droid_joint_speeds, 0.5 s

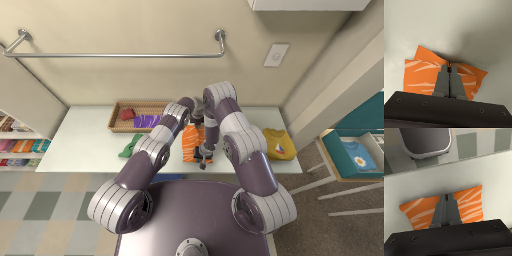R joints -20 67 3 119 -44 -20 63, 338 -33 27, -1 25 -97, 0 97 25, 3. L joints -24 93 -11 50 0 47 -153, 562 -33 34, 1 0 -100, 6 -100 0, 6. Torso joints 812. Base. Head 0 57. Camera 13 0 875, 54 0 -84, 0 -100 0

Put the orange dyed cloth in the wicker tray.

[-0.02, -0.08, 0.01, 0.05, 0.06, 0.03, -0.07, 0.96, 0.00, -0.08, 0.01, 0.09, 0.00, -0.01, 0.03, 0.95, 0.000, 0.000, 0.000, 0.000, 0.00, 0.00]
